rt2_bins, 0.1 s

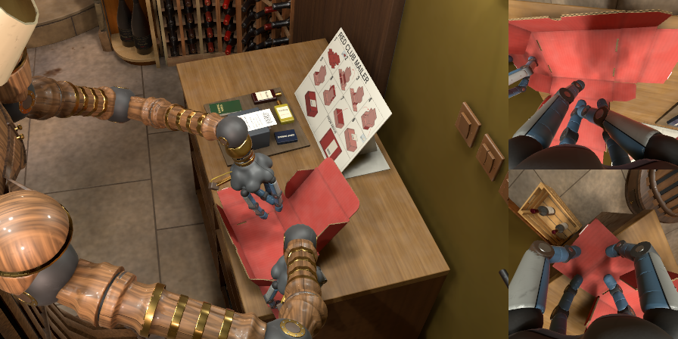R 624 -197 821, 0 0 -100, 1 100 0, 70, tips 0 -45 178, 45 0 178, 0 45 178, -45 1 178. L 646 63 922, 25 -20 -95, -64 70 -32, 0, tips 0 -28 160, 32 -5 190, -1 -36 190, -29 -3 189. Base. Camera 224 -901 2329, 24 59 -77, 93 -38 0

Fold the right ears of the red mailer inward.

0 128 128 128 128 128 128 168 128 130 126 126 128 127 128 126 127 131 127 127 126 135 130 134 132 115 255 128 128 128 128 128 128 128 128 128 127 128 128 128 128 128
